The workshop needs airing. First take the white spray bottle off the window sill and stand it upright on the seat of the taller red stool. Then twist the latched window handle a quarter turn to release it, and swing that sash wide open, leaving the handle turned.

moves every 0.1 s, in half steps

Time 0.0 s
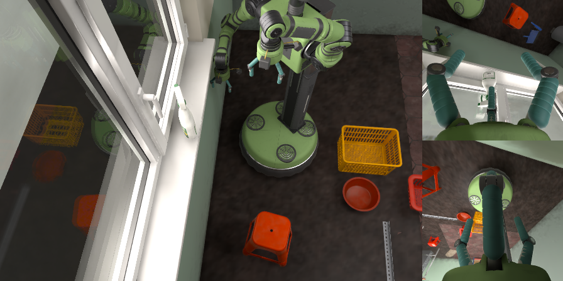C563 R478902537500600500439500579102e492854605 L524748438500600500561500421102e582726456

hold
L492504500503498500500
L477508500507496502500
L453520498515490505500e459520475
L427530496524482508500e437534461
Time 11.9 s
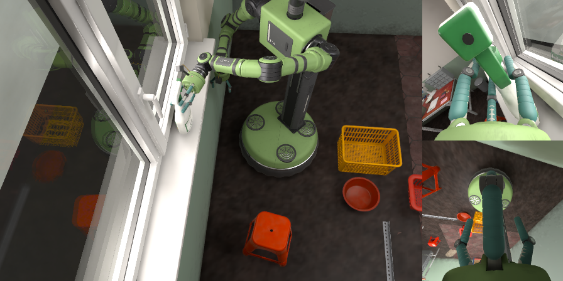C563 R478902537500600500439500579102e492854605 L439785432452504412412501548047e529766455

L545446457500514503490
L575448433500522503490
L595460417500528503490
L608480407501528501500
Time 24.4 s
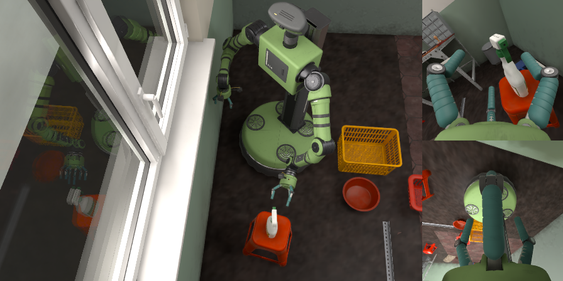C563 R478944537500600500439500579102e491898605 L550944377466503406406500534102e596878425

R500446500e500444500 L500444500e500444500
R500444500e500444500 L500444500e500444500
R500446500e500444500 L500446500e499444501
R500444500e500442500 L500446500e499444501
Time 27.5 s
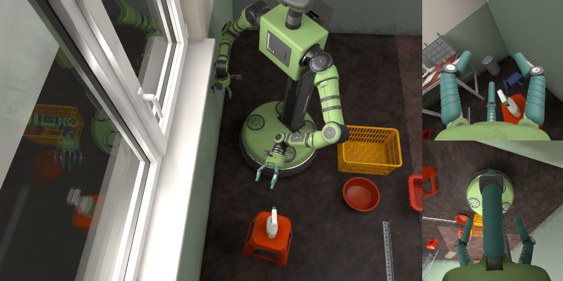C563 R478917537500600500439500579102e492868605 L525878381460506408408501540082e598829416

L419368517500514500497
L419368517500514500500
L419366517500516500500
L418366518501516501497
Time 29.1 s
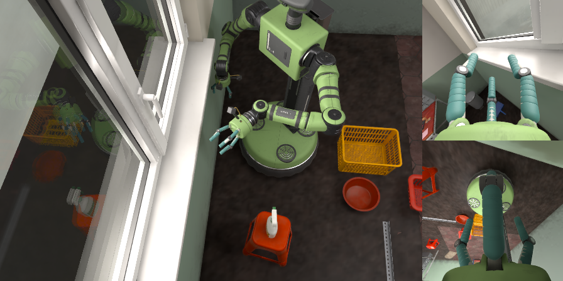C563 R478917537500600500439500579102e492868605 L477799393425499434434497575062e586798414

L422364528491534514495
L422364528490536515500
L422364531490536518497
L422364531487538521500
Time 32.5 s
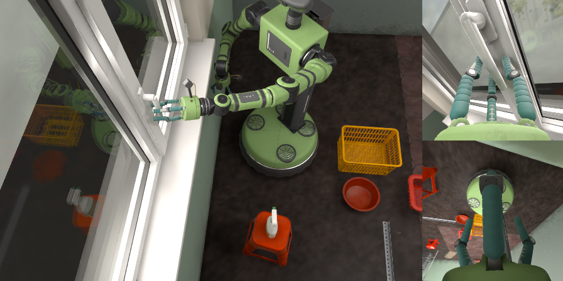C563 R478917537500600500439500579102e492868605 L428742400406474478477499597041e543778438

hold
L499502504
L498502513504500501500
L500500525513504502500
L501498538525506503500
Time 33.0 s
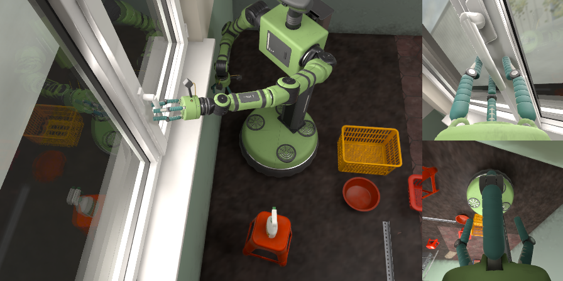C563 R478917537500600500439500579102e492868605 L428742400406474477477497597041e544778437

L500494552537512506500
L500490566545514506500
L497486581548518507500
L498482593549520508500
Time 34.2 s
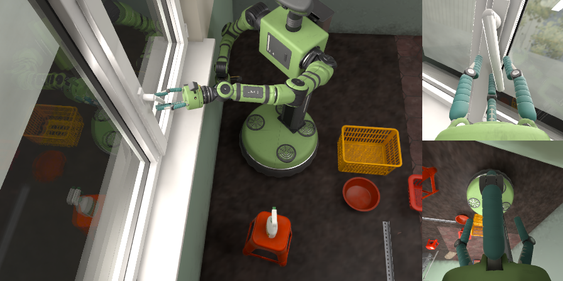C563 R478917535500600501439499579102e492869605 L430741408405482473492432573044e550772436

L497426592551518518500
L497422586551518518507
L494418578551516521500
L494416569551514521500
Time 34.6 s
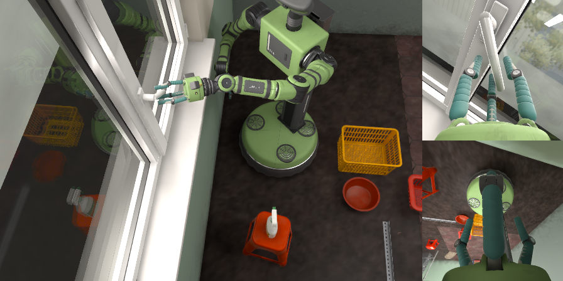C563 R478917536500600501439499579102e492868605 L431737414404486474499415553045e550770437

L493416562551512521500
L492416552552510522500
L491420542553510521500
L491422534553508521500
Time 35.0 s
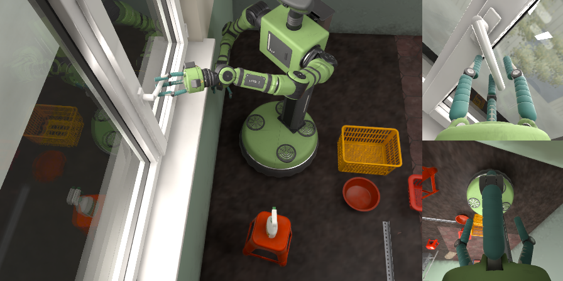C563 R478916536500600500439500579102e492868605 L432731418404487476506405530044e549768440

L490426527552508519500
L488428520552506519500
L490434515545506518500
L490444513538504516500
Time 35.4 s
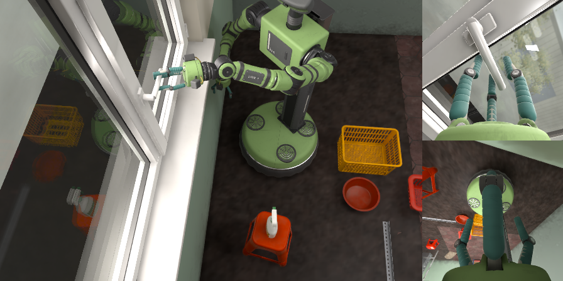C563 R478917537500600500439500579102e492868605 L432724420404488476511401505044e545767444

L491454511527502513500
hold
hold
L497464508
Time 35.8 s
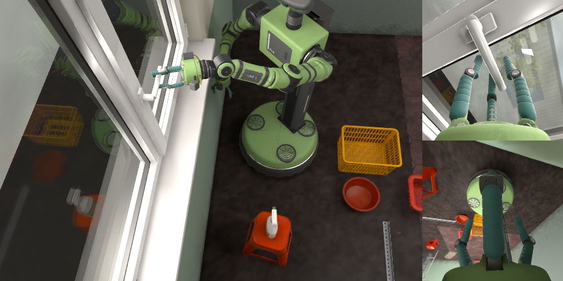C563 R478917537500600500439500579102e492868605 L431723420403488477513401495043e544767446

hold
hold
hold
L513468504501498510490
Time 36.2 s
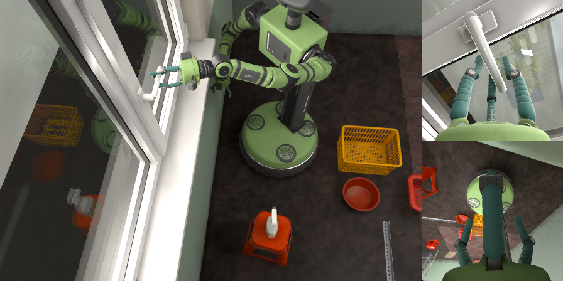C563 R478917537500600500439500579102e492868605 L429723421404488476514401495040e543767446

L518476505498498507500
L537482501496496507460e541482474
L558490500496496504461
L591490496497494503500
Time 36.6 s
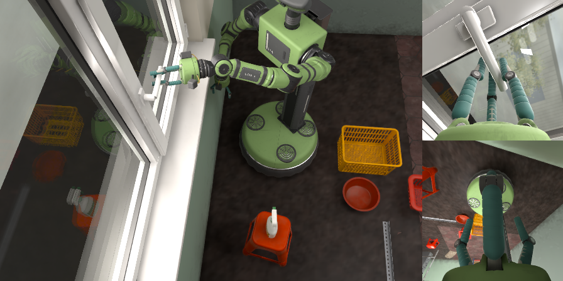C563 R477917537501600500439500579102e492868605 L429724422404486476515401497029e547766443

L616492496499494501500
L630492502499492501500
L630492505500492500500
L624492511500494500500
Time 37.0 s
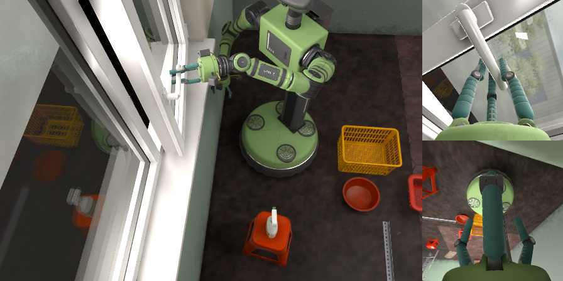C563 R478917537500600500439500579102e492868605 L448724422405486473515401501027e564764433

L620492515501494499500
L618494519501494499500e601498475
L620494523503494500500e598498481
L623494529503494500500e595500486
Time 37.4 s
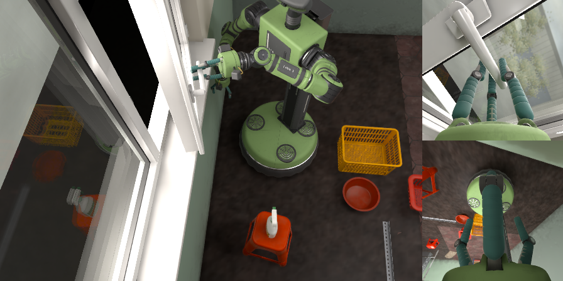C563 R478917537500600500439500579102e492868605 L465724425406487469512401504026e580764428

L622494532503494500500e591504490
L620494538501496501500e588508493
L618494542501498501500
L617494546501498501500
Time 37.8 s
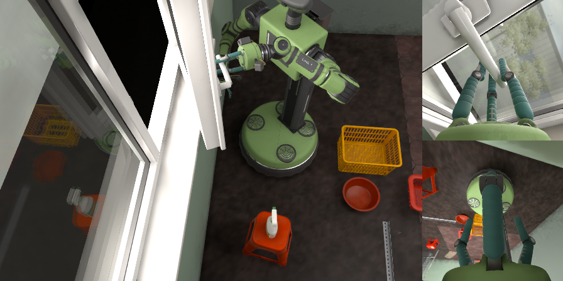C563 R478917537500600500439500579102e492869605 L483724431407488465511401504026e593764427

L615494550501498501500
L615494556499498501500
L612494559499498499500
L606494561499500499500
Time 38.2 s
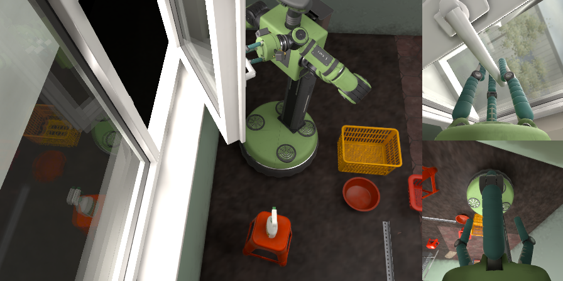C563 R478917537500600500439500579102e492869605 L499724438409488461511401505026e603765428

L597494560499500499500
L582494554e532506505
L568494545500502500500e520506500
L550494535e509506497
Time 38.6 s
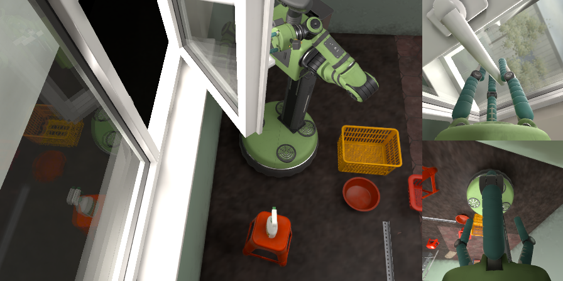C563 R478917537500600500439500579102e492869605 L511724446409489459510401506026e609765429

L535494522e501506496
L521494513e499506496
hold
hold
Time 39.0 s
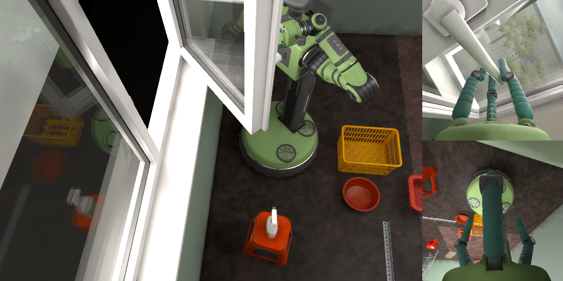C563 R478917537500600500439500579102e492868605 L516724449410489459509401506025e609766429

L508494503500504500500
hold
hold
L506498500500500500500
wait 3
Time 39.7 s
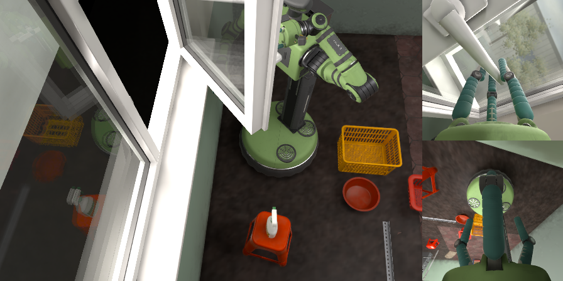C563 R478917537500600500439500579102e492868605 L516724449410490459509401506025e608766429

L504498501500500500525
hold
hold
L500502500
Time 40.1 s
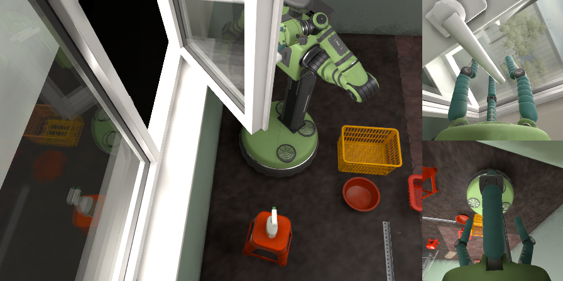C563 R478917537500600500439500579102e492868605 L517723450410489458509401506051e608765429

hold
L507502504500504500500
L524500510
L545500523e518512496
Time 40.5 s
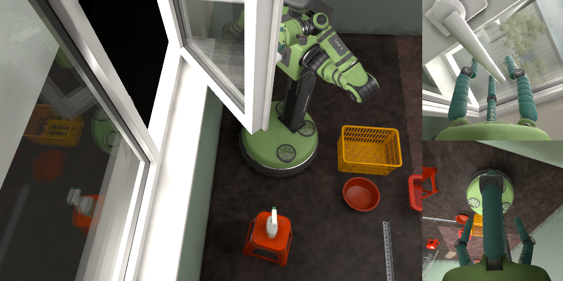C563 R478917537500600500439500579102e492868605 L517724450409489460509401506051e609766429

L563502534e518510499
L573504544e518506502
L573504547e513502502
L560502542500500500500e508498503
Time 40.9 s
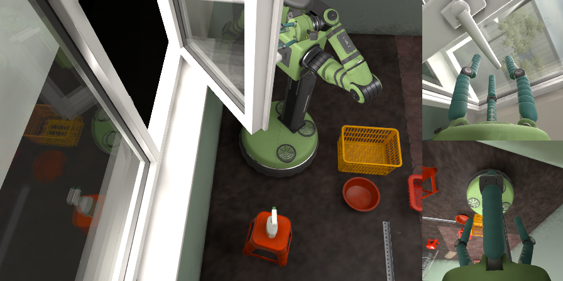C563 R478917537500600500439500579102e492868605 L527724456409489460509401506051e612767429

L545502532
L525502520
hold
hold
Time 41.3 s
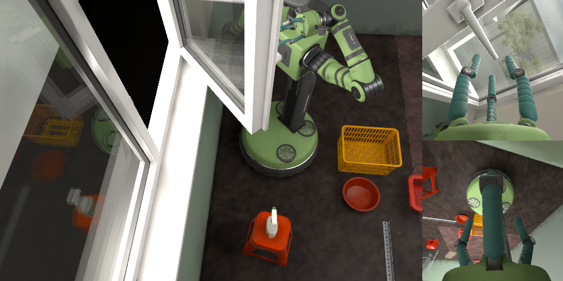C563 R478917537500600500439500579102e492868605 L533724460409489460509401506051e613767430

hold
hold
R500502500
R500508500e500508500 L500506500e500508500
R500518500e500520500 L500518500e500520500
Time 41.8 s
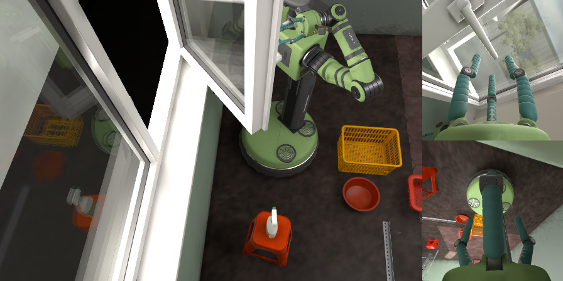C563 R478917537500600500439500579102e492868605 L533725460409489460509401506051e613767430

R500532500e500534500 L500532500e500534500
R500546500e500546500 L500546500e500548500
R500558500e500554500 L500560500e501558499
R500572500e503560500 L500572500e503566497
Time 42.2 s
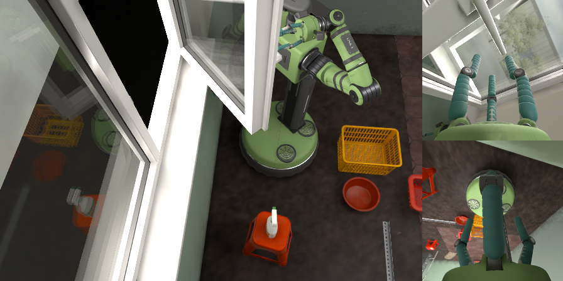C563 R478924537500600500439500579102e492875605 L533732460409489460509401506051e613773430

R500572500e503562500 L500572500e503566497
R500568500e503562500 L500568500e501564499
R500562500e500560500 L500562500e501562499
R500560500e500560500 L500560500e500560500
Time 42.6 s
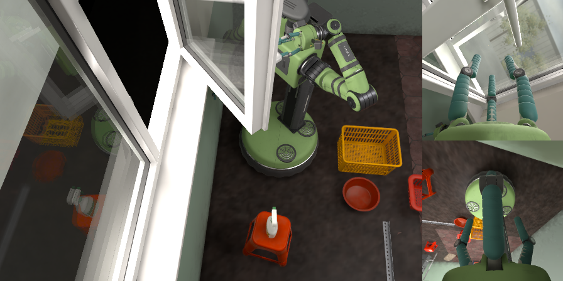C563 R478935537500600500439500579102e492884605 L533743460409489460510401506051e613783429

R500558500e500560500 L500558500e500560500
R500558500e500560500 L500558500e500560500
R500558500e500560500 L500558500e500560500
R500560500e500560500 L500560500e500560500
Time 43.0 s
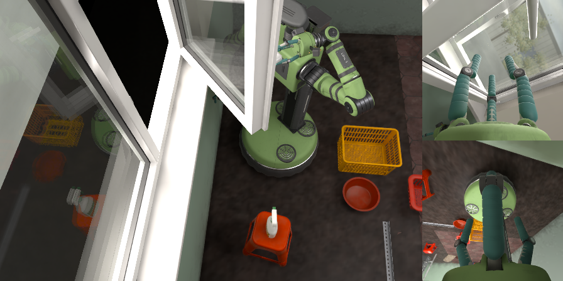C563 R478944537500600500439500579102e492893605 L533752460409489460509401506051e613792429

R500562500e500560500 L500562500e500562500
R500562500e500560500 L500562500e499562499
R500560500e500560500 L500560500e499560499
R500558500e500558500 L500558500e500560500
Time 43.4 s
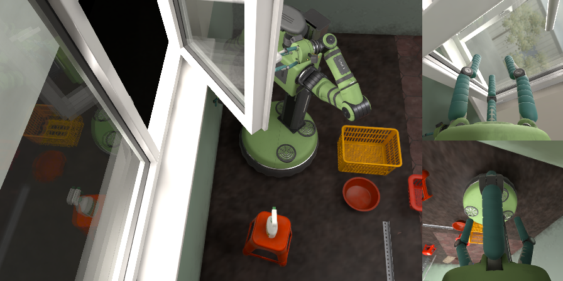C563 R478954537500600500439500579102e492902605 L533761460409489460509401506051e613801429

R500558500e500558500 L500558500e500558500
R500556500e500558500 L500556500e500558500
R500556500e500558500 L500556500e500558500
R500556500e500558500 L500556500e500558500
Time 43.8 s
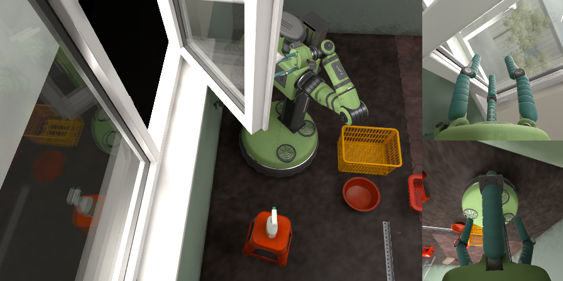C563 R478962537500600500439500579102e492911605 L533770460409489460509401506051e613810429

R500554500e499558499 L500554500e499556501
R500546500e497558500 L500548500e497554503
R500536500e496548499 L500536500e497544503
L500522500
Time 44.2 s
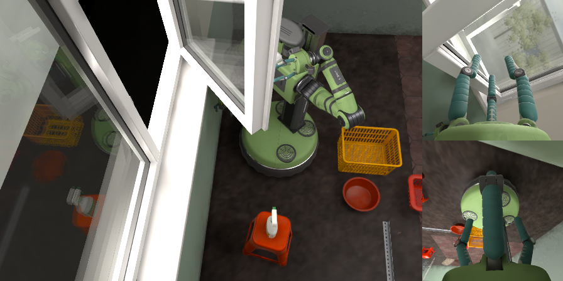C563 R478969537500600500439500579102e492920605 L533777460409489460509401506051e613819430

hold
hold
hold
hold
R500506500 L500506500
